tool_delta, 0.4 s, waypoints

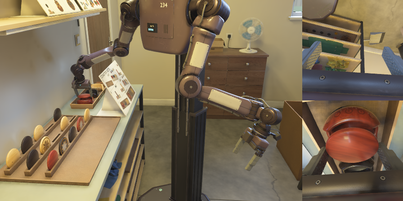R -473 621 1691, 4 94 35, -99 0 11, 87. L 361 626 907, -45 89 -5, 11 0 -99, 110. Base. Camera 696, -1 37 93, 100 2 0

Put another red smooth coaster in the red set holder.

R502501529500500500490 L500500500500500500500 B500500500
